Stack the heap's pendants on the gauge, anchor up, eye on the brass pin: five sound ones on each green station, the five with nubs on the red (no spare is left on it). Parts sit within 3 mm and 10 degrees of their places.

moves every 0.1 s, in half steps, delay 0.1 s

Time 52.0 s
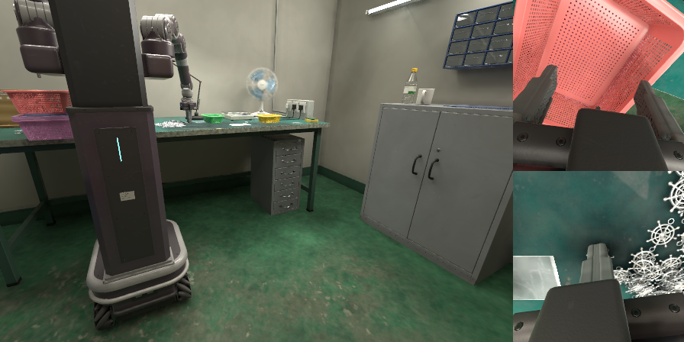C518 R386544650499600501430501429000e389434604 L267483541500600500580500561094e289366511

hold
R504502495
R506502492
R510504487
R511504486
R512504487
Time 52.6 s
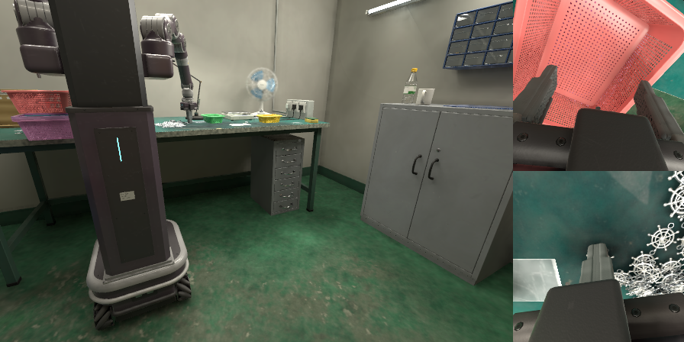C518 R388544649499600502430501429000e390433604 L267483541500600500580500561094e289366511

R511502488
R507502490
R503502492
hold
hold
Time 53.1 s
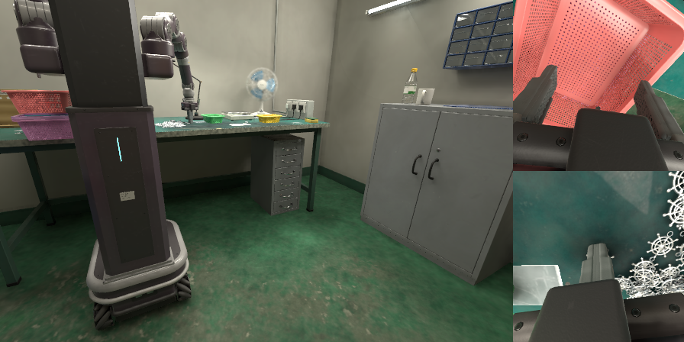C518 R389544647499600502430501429000e391432604 L267483541500600500580500561094e289366511

hold
R502494497
R502486497
R500480500
R500482497
R500486497
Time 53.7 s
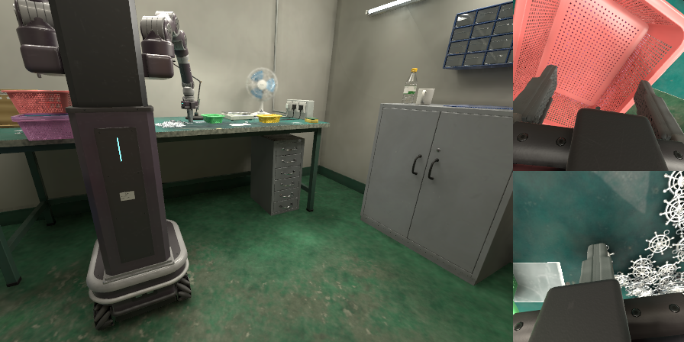C518 R389542647499600501430501429000e391430604 L267483541500600500580500561094e289366511

hold
hold
hold
R500498500500488500540
R499498502500474500540
R500500503500450500523
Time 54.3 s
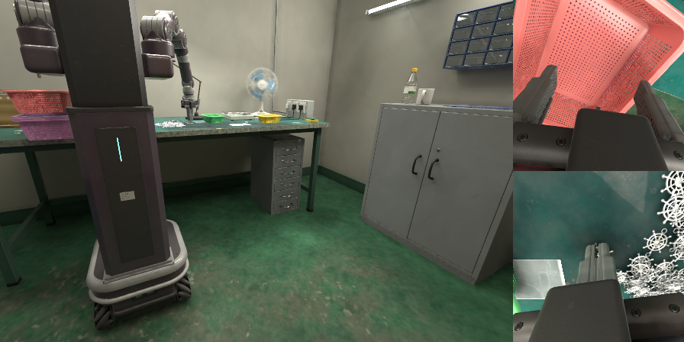C518 R389541647499600501432501427019e391429603 L267483541500600500580500561094e289366511

R500500503500426500500
R500500503500416500500
R499498504500416500500
R499498504500416500500
R499500504498414499500
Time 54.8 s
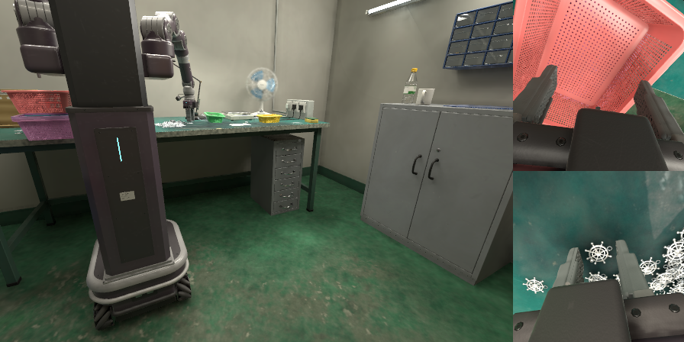C518 R389541648499600501490501401042e391430604 L267483541500600500580500561094e289366511

R499500504498414499500
R499498504500416500500
R500498503500424500500
R500500503500436500500
R499500502500454500500
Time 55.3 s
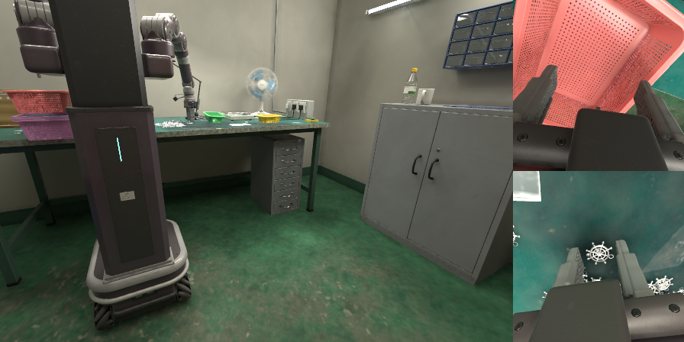C518 R389542650500600500563500422042e391432604 L267483541500600500580500561094e289366511

R500498500500472500500
R500496500500486500500
hold
hold
hold
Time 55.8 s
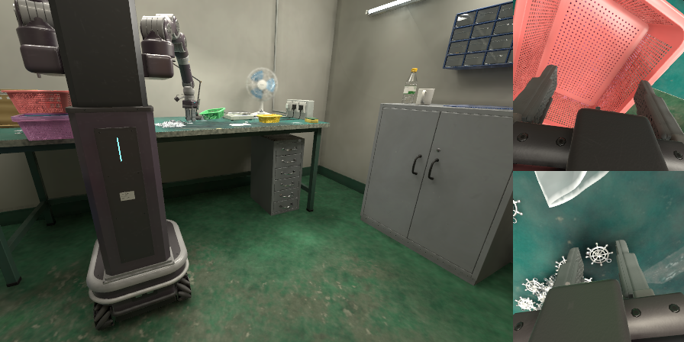C518 R389542650500600500580499440042e391432604 L267483541500600500580500561094e289366511

hold
hold
hold
R500500497
R498504499
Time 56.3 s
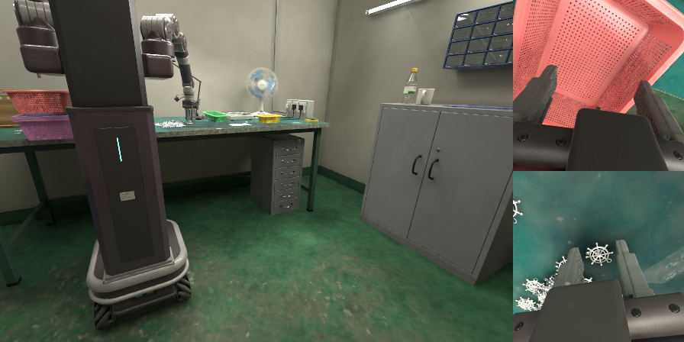C518 R389542651500600500580499440042e390432604 L267483541500600500580500561094e289366511

R498506499
R500508500
R501508498
R500508497
R500506497
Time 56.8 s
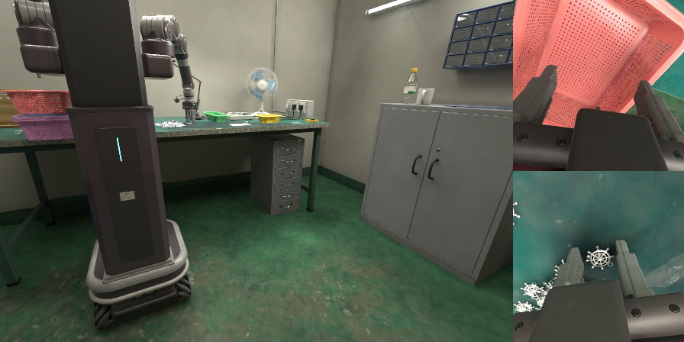C518 R389544651500600499580499440042e390435605 L267483541500600500580500561094e289366511

R500504497
R501502498
R501502498
R500498497
hold
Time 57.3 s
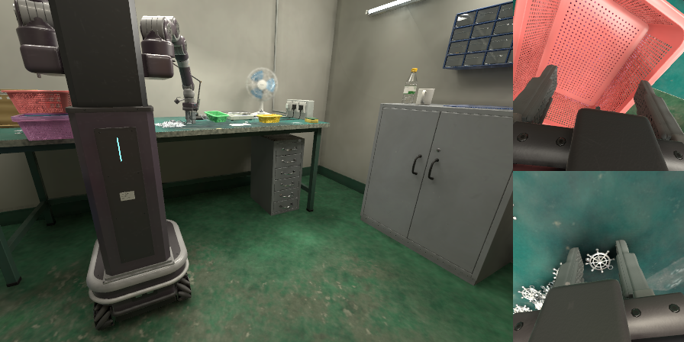C518 R389545651500600500580500440042e390436605 L267483541500600500580500561094e289366511

R500498500
hold
hold
hold
hold
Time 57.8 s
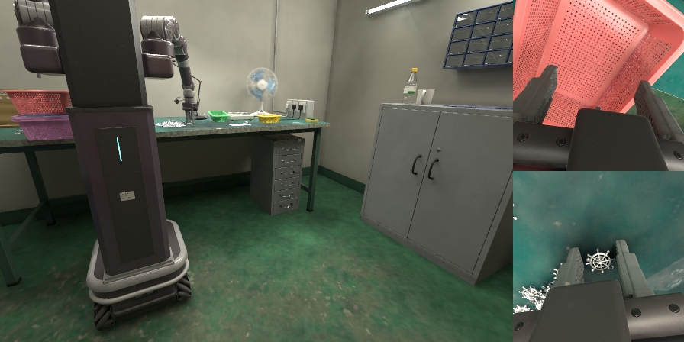C518 R389545651500600500580499440042e390436605 L267483541500600500580500561094e289366511

hold
hold
hold
R500498497501500498491
hold
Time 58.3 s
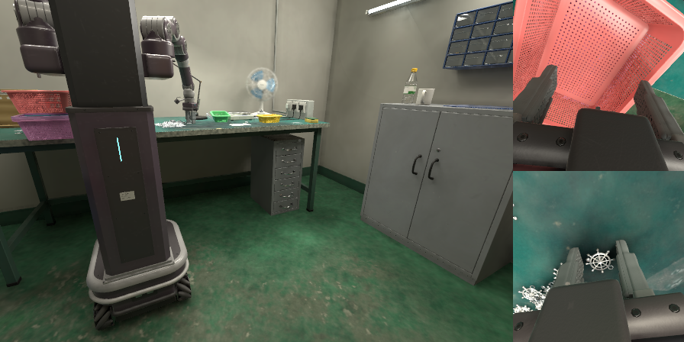C518 R389545651500600500580499440042e390436605 L267483541500600500580500561094e289366511

R500498497500500500500
hold
R501498498
hold
R500494500500500500495
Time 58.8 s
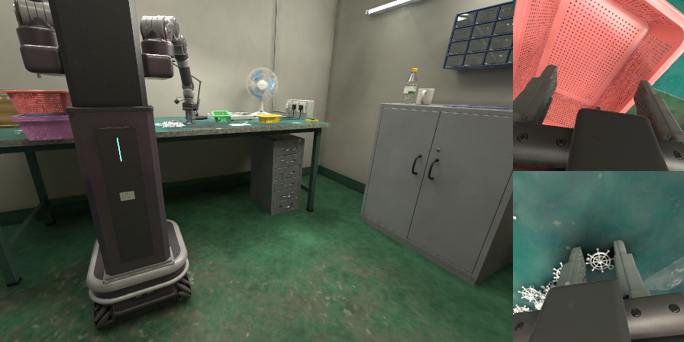C518 R389545650501600500580499440037e390436605 L267483541500600500580500561094e289366511

R500490500
R500478497
R500464497
R500452497
R500448497
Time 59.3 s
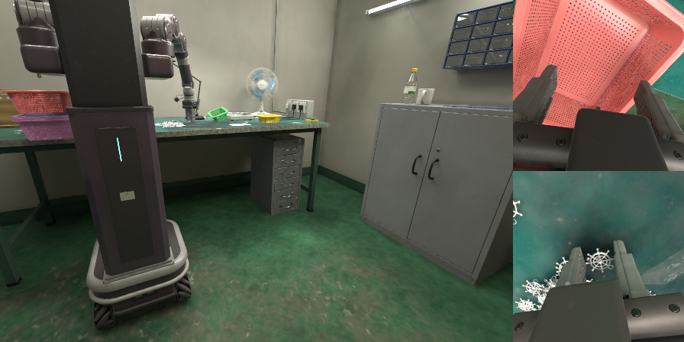C518 R389541651501600500580499440037e390432604 L267483541500600500580500561094e289366511

R501454498
R501466498
R500480497
hold
hold
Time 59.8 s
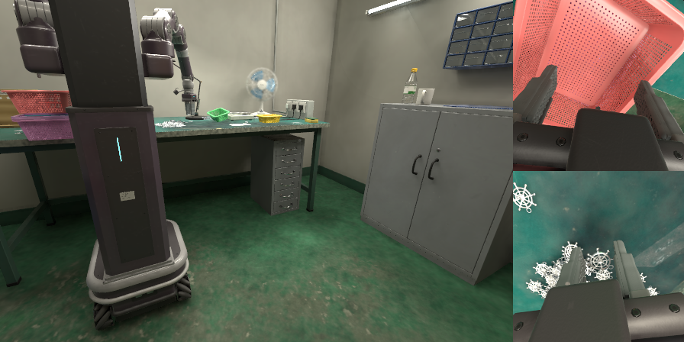C518 R389531650501600500580499440037e390423603 L267483541500600500580500561094e289366511

R500498500
hold
hold
hold
hold
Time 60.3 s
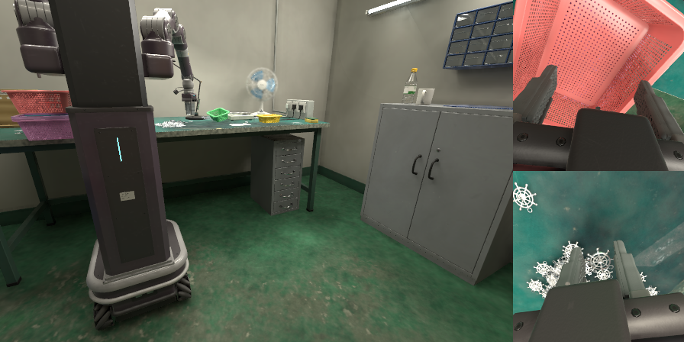C518 R389531651501600500580499440037e390423603 L267483541500600500580500561094e289366511

hold
hold
hold
hold
hold
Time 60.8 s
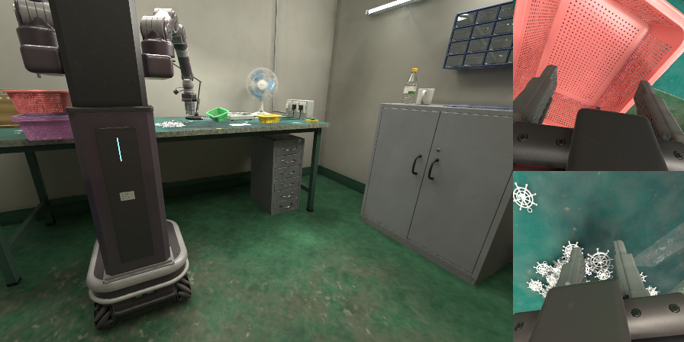C518 R389531651501600500580499440037e390423603 L267483541500600500580500561094e289366511

hold
hold
hold
hold
hold
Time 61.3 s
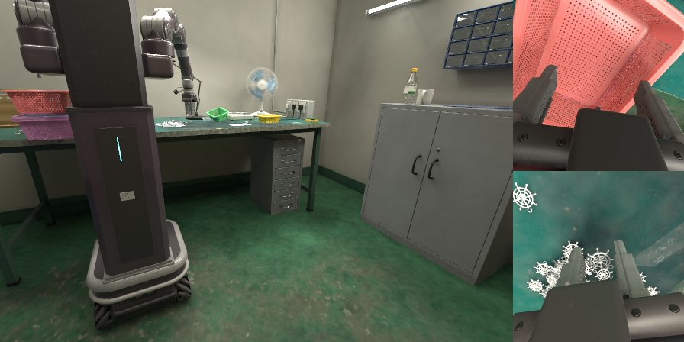C518 R389531651501600500580499440037e390423603 L267483541500600500580500561094e289366511

hold
hold
hold
hold
hold
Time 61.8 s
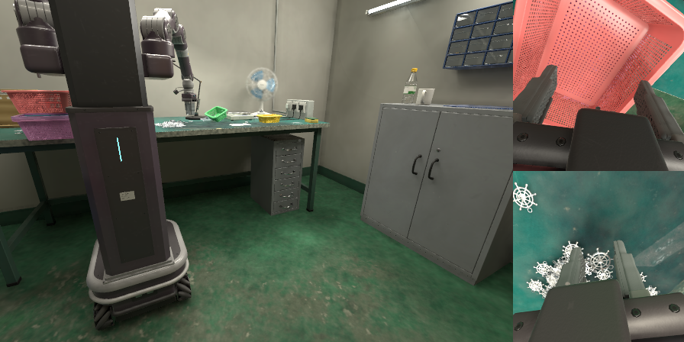C518 R389531651501600500580499440037e390423603 L267483541500600500580500561094e289366511

hold
hold
hold
hold
hold
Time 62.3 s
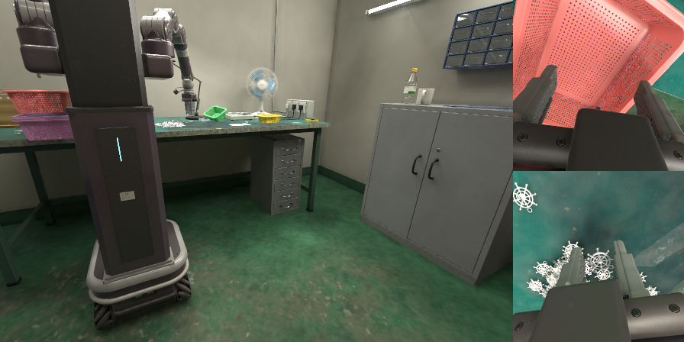C518 R389531651501600500580499440037e390423603 L267483541500600500580500561094e289366511

hold
hold
R496476495 L499492514508504506460
R489448492504498501500 L497482538518508513460
R476404485512502501500 L487474573530512520460
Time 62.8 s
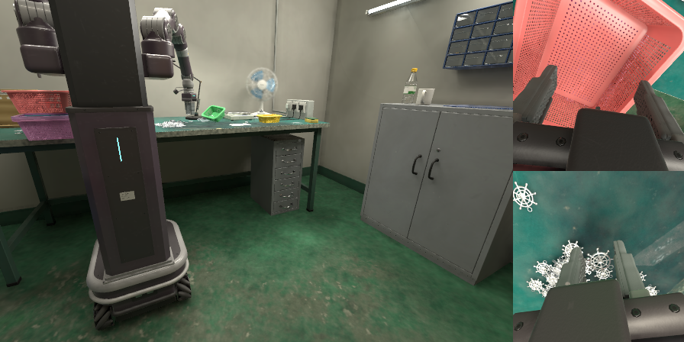C518 R389530650501600500580499440037e390421603 L267482542498600502580500560092e290366510

R463370477522508504500 L476470607539514525488
R437366464535504507500 L469466624545514527500
R414384458543496510500 L470466625545514527500
R409412478546490512500 L478470609540512523500
R414436508546486512500 L488474592534510518500
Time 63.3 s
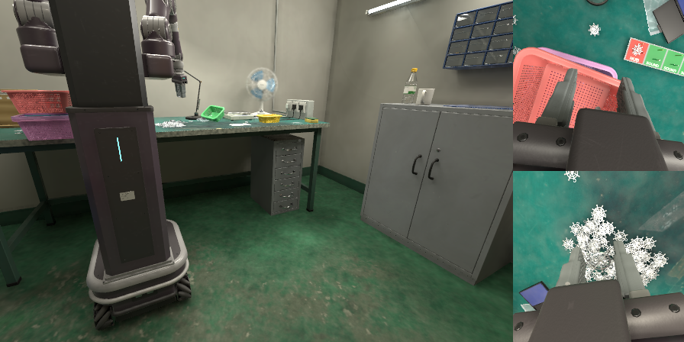C518 R375500644496596526579519441037e384390585 L261474570479591536587500550049e293366512

R418448526544484511500 L496474585532508517500
R404448550550484517500 L493468595544508515500
R378444578557486531500 L492458610558512513500
R368440585551488551500e475542516 L495452589564518498500e487518523
R374438573539488575500e488548536 L503452550563526480500
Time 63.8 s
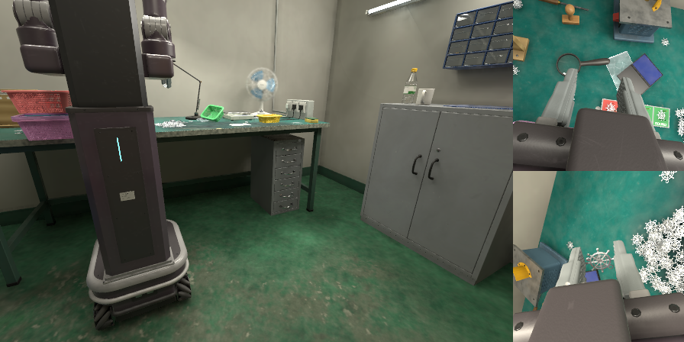C518 R350484654477573564579553468037e377387577 L258466596471567569591497541049e292371520

R396438531516476588500 L531454496553536463500
R424438485496462588500 L563458450539546455500
R446446429478450576500 L593464427526552452500
R458450383464440563500 L610468428518556453500
R462454351457434547500 L609470445517562460500
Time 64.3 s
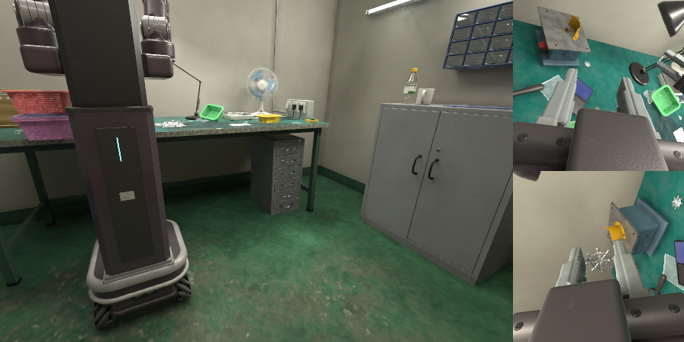C518 R325469657424532557528595485037e379394586 L269455594515535593590457502049e281373516

R464458335455434536500 L598474467519568469500
R464460329457434527500 L580478488523570477500
R461458330459434521500 L566482502528570483500
R460456347466434519500 L561486509527562488500
R461456370474436518500 L558492509523552493500
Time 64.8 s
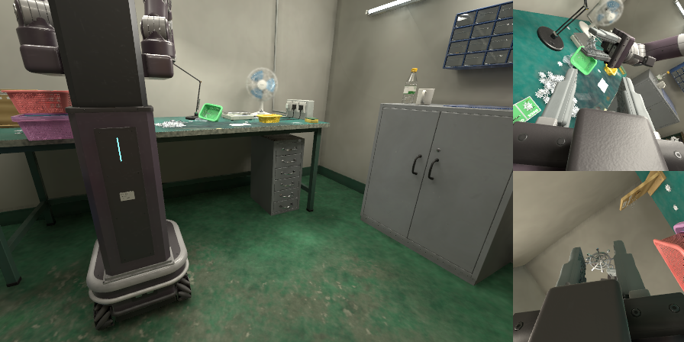C518 R315457615401514495515590459037e381390584 L293449587572510569561443445049e272382524

R467462407485448516500 L550496510517538498500
R475472446493464512500 L538498509510522500500
R486484472497480508500 L524498505
L509498502502502501500
hold
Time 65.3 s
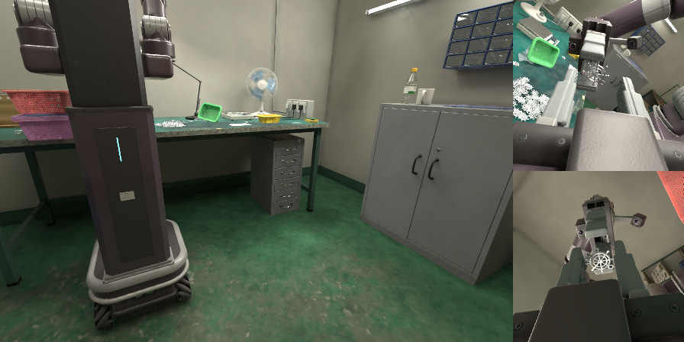C518 R307449594410500456522586454037e373392584 L305448590589500545539450423049e273390535

L501498498500500500500
hold
hold
hold
hold
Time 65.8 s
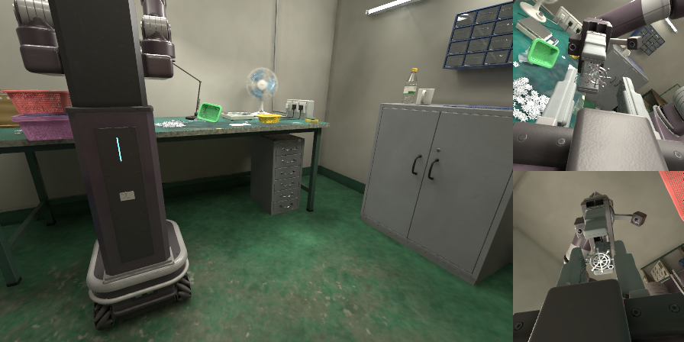C518 R307449594410500456522586454037e373392584 L305448591589500545539450423049e273390535

hold
hold
hold
L503500500
L506500502
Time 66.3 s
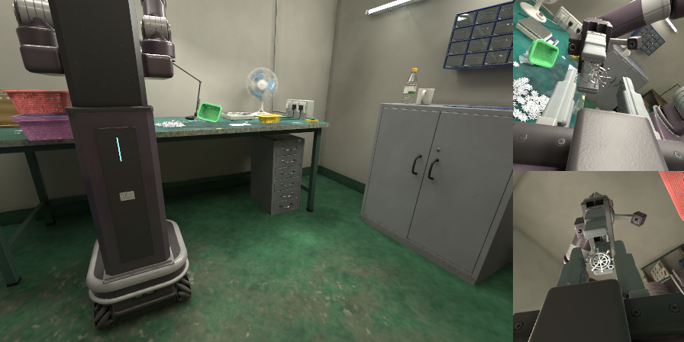C518 R307449594410500456522586454037e373392584 L305448591589500545539450423049e273390535

L509500502
L510500503
L510498503
L510498503
L510498503
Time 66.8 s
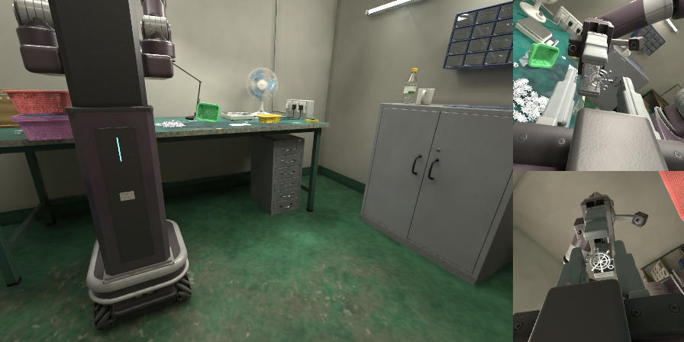C518 R307449594410500456522586454037e373392584 L307449592589500545539450423049e274390536

L509498502
L507498500
L506498499
hold
hold
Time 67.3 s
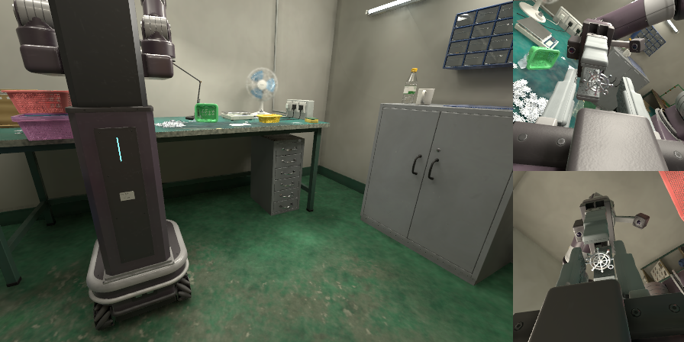C518 R307449594410500456522586454037e373392584 L309448593589500545539450423049e276390536

hold
hold
hold
hold
hold
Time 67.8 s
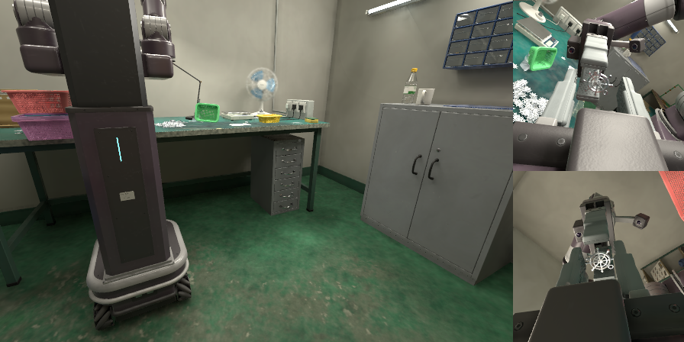C518 R307449594410500456522586454037e373392584 L309448593589500545539450423049e276390536

L501498498500500500482
hold
hold
hold
L501498498500500500495
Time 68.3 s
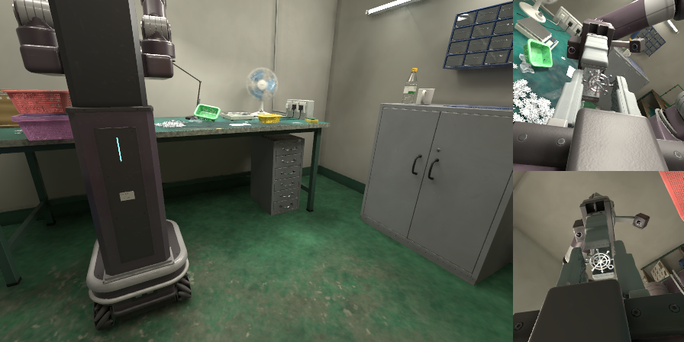C518 R307449594410500456522586454037e373392584 L309448593589500545539450423036e276390536

hold
hold
hold
hold
hold
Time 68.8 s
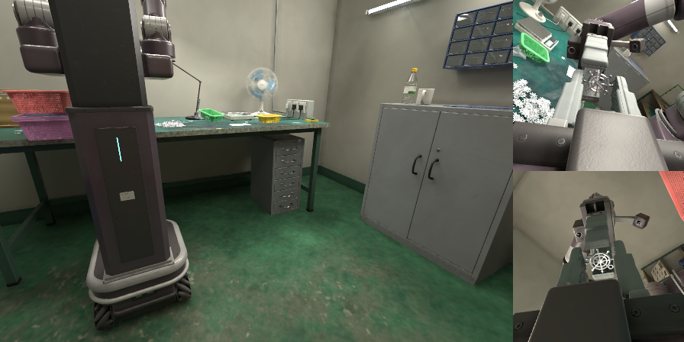C518 R307449594410500456522586454037e373392584 L309448593589500545539450423036e276390536

hold
hold
hold
hold
hold
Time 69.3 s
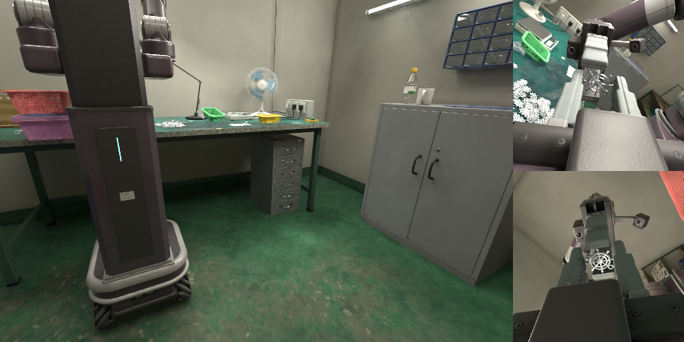C518 R307449594410500456522586454037e373392584 L309448593589500545539450423036e276390536

hold
R500498497502500501514
hold
hold
hold
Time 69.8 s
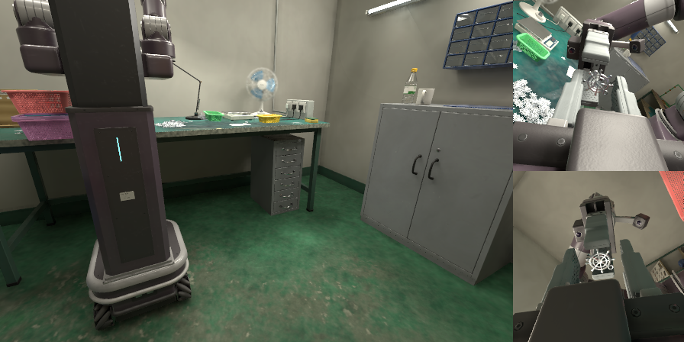C518 R307449594410499456522587455051e373392584 L309448593589500545539450423036e276390536

R504498501498502499500 L498500496500498500500
R520498510497506498500 L482506491497492498500
R539502522498518496500 L467514490485484494500
R557522543510542490500 L464528501456472485500
R569540568525562484500 L468540513433460476500
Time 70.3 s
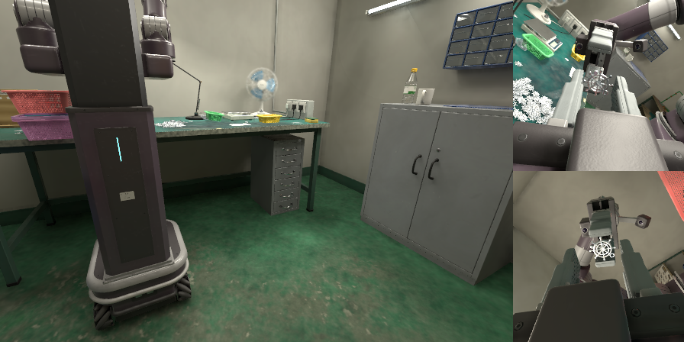C518 R311450596408500462520585452051e376391584 L305450592586500550542445428036e273390535

R564550591541566479500 L470544523425450470500
R548552609555560471500 L467542530426444469500
R535548622561552463500 L459540541431438468500
R527544626563546460500 L457538547438434466500
R522542617563540453500 L458538549444428465500
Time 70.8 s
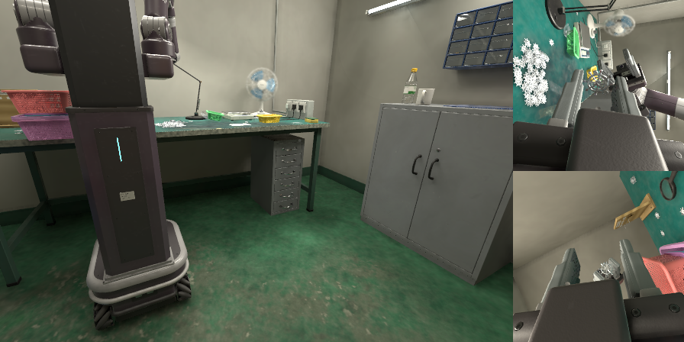C518 R325462622405523520519596480051e386387581 L295461599558522578537407498036e276385532

R519542600561534443500 L464538548448424463500
R517538573554526435500 L472536537453422462500
R518540546547516428500e467502470 L481538521456422462500e537488508
R523540520538506423500 L492536501457424460500e561480506
R528538496526500422500 L499538482456424459500e558478499
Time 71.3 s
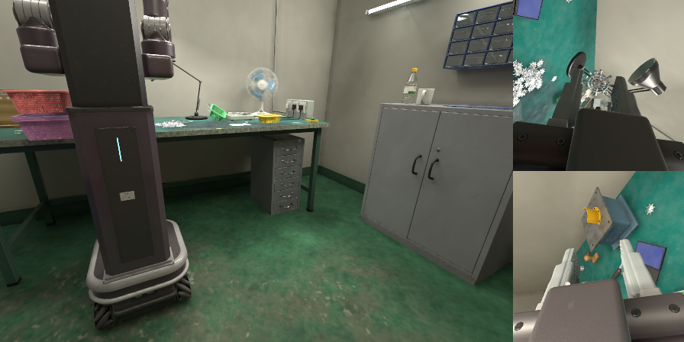C518 R330474647433544560565574518051e379389577 L286472610512548587482415550036e288380535

R539538475515492421500 L501542458452426461500e548480493
R554542455502486421500 L501550446447434465500
R570548435483484430500 L498562446437458474500
R584554423468488440500 L495572456427478480500
R596566427449500454500 L488576473430470477500
